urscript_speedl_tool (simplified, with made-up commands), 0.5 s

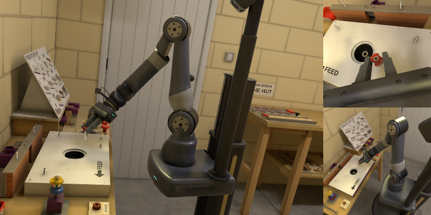R -242 428 1102, -57 67 -48, -65 -1 76, 26. Base. Camera 542, 4 26 96, 99 -15 0

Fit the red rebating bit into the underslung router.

speedl(in_tool([0.065, -0.094, 0.112, 0.01, -0.01, 0.01]), a=5)
rq_move(255)
set_base([0.000, 0.000, 0.000])
